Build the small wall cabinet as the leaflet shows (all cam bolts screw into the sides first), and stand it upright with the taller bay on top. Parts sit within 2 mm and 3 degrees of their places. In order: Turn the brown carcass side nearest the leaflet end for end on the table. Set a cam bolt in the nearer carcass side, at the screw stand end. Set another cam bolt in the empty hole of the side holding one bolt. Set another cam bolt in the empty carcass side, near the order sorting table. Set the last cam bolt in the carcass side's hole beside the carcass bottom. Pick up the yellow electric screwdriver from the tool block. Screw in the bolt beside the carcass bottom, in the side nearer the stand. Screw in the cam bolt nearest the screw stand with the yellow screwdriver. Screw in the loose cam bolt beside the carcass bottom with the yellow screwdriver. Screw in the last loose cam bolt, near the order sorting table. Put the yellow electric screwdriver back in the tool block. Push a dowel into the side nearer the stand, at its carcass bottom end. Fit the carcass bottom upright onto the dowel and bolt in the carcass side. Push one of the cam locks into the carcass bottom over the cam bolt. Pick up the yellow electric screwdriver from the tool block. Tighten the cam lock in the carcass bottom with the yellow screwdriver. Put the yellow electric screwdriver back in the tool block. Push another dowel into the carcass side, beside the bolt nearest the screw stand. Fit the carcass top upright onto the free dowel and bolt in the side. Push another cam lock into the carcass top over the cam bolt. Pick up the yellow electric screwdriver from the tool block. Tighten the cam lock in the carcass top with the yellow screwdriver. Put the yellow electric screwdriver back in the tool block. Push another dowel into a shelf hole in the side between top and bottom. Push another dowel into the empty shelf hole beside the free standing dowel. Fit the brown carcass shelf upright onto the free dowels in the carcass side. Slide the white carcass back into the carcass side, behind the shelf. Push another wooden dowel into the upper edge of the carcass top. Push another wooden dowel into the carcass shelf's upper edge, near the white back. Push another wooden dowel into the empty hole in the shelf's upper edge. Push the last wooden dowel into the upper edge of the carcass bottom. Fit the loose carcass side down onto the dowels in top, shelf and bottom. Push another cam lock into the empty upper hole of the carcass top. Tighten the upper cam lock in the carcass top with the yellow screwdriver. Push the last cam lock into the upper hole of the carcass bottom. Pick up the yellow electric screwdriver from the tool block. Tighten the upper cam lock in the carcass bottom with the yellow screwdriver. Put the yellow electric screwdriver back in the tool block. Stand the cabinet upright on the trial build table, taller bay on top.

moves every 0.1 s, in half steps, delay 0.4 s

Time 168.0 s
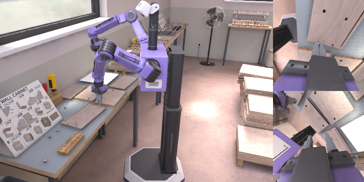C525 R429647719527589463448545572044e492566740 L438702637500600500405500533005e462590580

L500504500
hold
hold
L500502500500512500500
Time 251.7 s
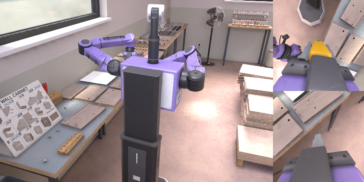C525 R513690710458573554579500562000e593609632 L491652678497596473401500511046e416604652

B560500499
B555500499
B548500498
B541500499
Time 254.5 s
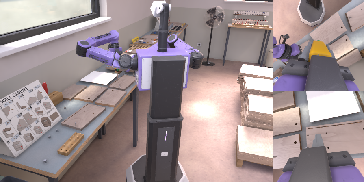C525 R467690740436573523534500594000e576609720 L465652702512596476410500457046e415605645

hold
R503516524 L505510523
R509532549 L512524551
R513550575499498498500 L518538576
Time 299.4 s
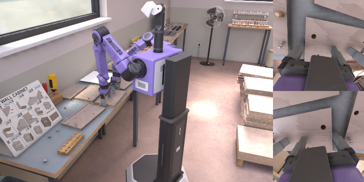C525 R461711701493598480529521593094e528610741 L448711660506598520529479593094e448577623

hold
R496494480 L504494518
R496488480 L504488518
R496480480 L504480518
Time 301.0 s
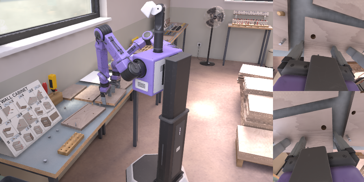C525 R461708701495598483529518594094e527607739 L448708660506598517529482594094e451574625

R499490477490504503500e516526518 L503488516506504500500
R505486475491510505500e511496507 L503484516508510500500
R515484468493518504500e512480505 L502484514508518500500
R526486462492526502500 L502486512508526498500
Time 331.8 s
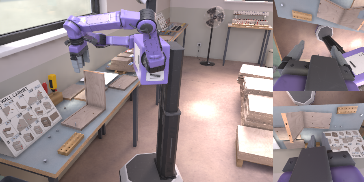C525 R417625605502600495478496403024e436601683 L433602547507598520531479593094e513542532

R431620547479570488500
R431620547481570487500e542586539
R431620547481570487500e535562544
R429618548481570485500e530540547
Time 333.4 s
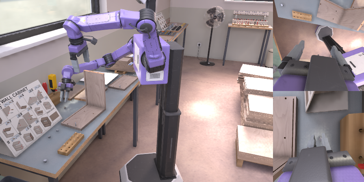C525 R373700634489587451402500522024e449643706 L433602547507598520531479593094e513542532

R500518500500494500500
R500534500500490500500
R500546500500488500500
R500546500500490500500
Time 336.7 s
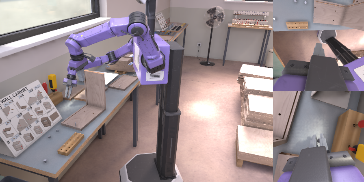C525 R378696650482587454404475490013e456641724 L427629561505598518550482585000e501546532

R553494561517442555500e567438571 L470640577498530515500
R557496547515444554500 L470640577500530515500
R561496533515444554500 L470640577500530513500
R562496518515444554500 L470640577500530513500
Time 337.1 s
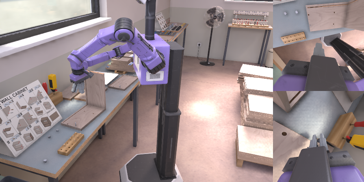C525 R387694669468583454430447452013e471632746 L422657576501599516568488572000e481556538

R565496507517444553500 L471636574498530513500
R569498493517444553500 L475620567500526513500
R573498479517442555500 L480598555499522511500
R577500465516442556500 L486574534500514506500
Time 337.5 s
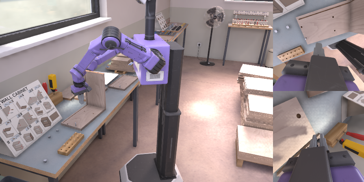C525 R395693677459576450466436431013e479624754 L417679587497599516579493561000e470566546

R580502454516442556500 L493556517499508504500
R584506442515444554500 L495544506
R587510431517444553500 L499536503
R590518421517444553500 L498532501
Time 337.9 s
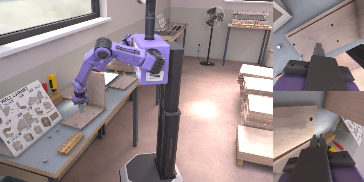C525 R407693677454567442513440421013e487616759 L412700599494599516588498547000e459582557

R592524414515444554500 L500528500
R589540415514448552500 L500526500
R578550421513452548500
R556560438511464534500
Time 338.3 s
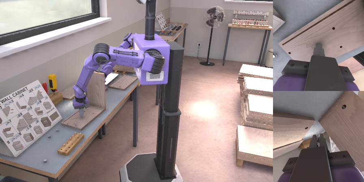C525 R423694666456557431562463430013e490617760 L411710602493599516590500543000e457590561

R537558459509476520500
R517542480505488509500
R504522492503494503500
R497506497
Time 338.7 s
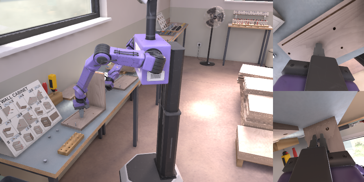C525 R439701652462550422587492452013e494631756 L411710602492599515590501544000e456590561

hold
hold
hold
hold
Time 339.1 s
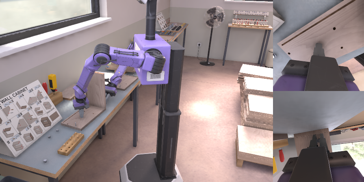C525 R443707648464550421591500459013e494635755 L411710602492599515590501544000e456590561

R492502500
R489504499
hold
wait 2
R493502498
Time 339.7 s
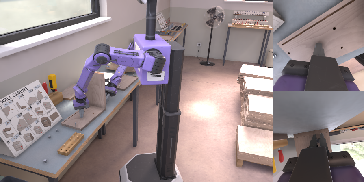C525 R443707648464550421591500459013e494635755 L412710602492599515590501544000e456590561

R489502487
R486502475
R484502469
R485502471
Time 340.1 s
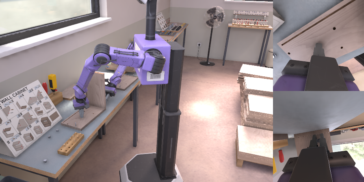C525 R442707648464550421591500459013e493635755 L412710602492599515590501544000e456590561

R487502479
R489502485
R490502488
R491502490
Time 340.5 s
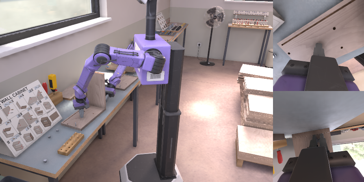C525 R441707644464550421591500459013e492637753 L412710602492599515590501544000e456590561

R491502492
hold
hold
hold
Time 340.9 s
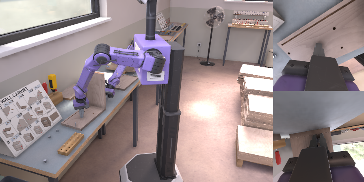C525 R440707642464550421591500459013e490639751 L412710602492599515590501544000e456590561

R492502496
R492502494
R491502492
R491504492
hold
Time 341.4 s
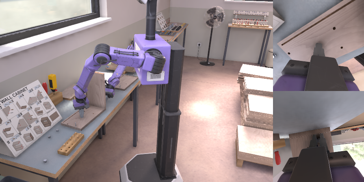C525 R439707641464550421591500459013e490640751 L412710602492599515590501544000e456590561

hold
R491504492
hold
hold
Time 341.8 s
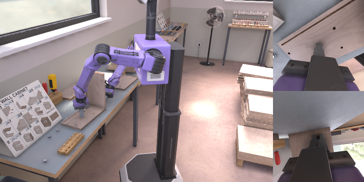C525 R439707640464550421591500459013e489640751 L412710602492599515590501544000e456590561

R489504493
hold
R491504492
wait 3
R491502492
hold
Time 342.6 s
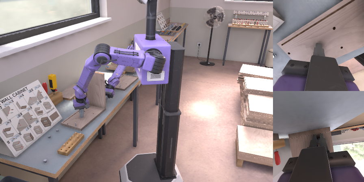C525 R439707640464550421591500459013e489640751 L412710602492599515590501544000e456590561

hold
R491506492
hold
R489506493
hold
R489504493
R491504492
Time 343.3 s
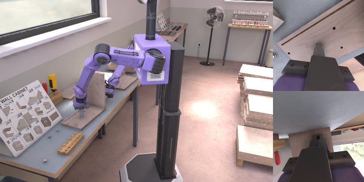C525 R439707640464550421591500459013e489640751 L412710602492599515590501544000e456590561

R493504492
hold
R491504492
hold
hold
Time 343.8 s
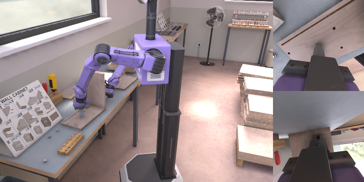C525 R439707640464550421591500459013e489640751 L412710602492599515590501544000e456590561

hold
R493504498
hold
hold
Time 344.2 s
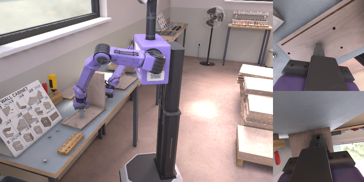C525 R439707640464550421591500459013e489640751 L412710602492599515590501544000e456590561

hold
hold
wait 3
R493502498500500500516
hold
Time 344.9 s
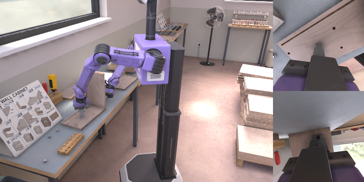C525 R439707640464550421591500459013e489640751 L412710602492599515590501544000e456590561

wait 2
R496504501
R501506510
R505506517
R503504516
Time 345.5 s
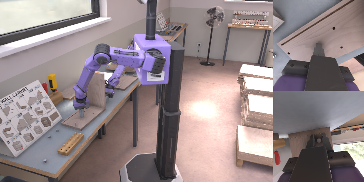C525 R439707641464550421591500459029e489640751 L412710602492599515590501544000e456590561

hold
hold
hold
R495504497501502497471
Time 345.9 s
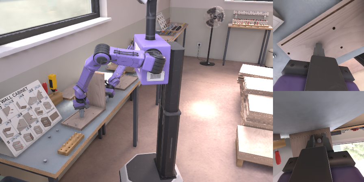C525 R440707642464550421591500459029e490639752 L412710602492599515590500544000e456590561

hold
hold
R496502499500500500500
R495502497
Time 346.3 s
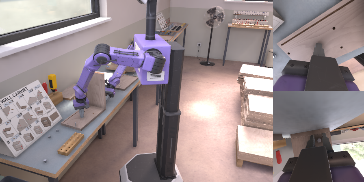C525 R440707643464550421591500459029e491639752 L412710602492599515590500544000e456590561

R491502492
R487502485
R486504483
R488504483
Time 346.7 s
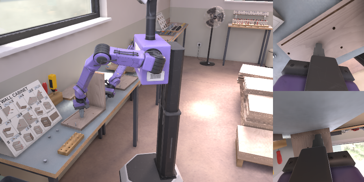C525 R440707643464550421591500458000e491639752 L412710602492599515590500544000e456590561

R489502487
R490502488
hold
R491502492
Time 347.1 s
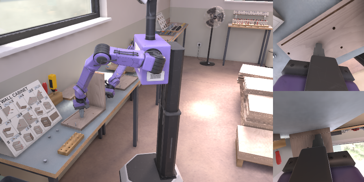C525 R439707641464550421591500458000e490641751 L412710602492599515590501544000e456590561

R496502501
R502502512
R508504525
R511504534
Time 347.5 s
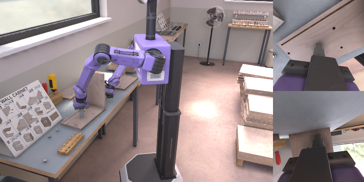C525 R439707641464550422591500458000e490641751 L412710602492599514590501544000e456590561

R511502534
R509502529
R504502518
hold
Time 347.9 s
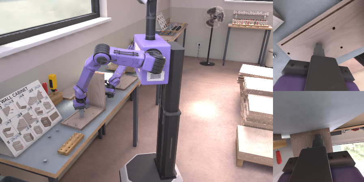C525 R440707643464550421591500458000e491639752 L412710602492599515590500544000e456590561

hold
hold
R474484523493494513540 L497504499
R452460549488486529540 L497482499
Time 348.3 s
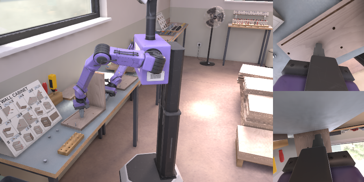C525 R443707648464550421591500458000e494636754 L412710602492599515590501544000e456590561

R437436579481474546540 L501460496500500500500
R442418594478464557531e482424522 L503438491
R451412604481456565500e480430517 L513422475
R459416603485450566500e480444510 L520412456
R471434593495444563500e482466504 L524400436
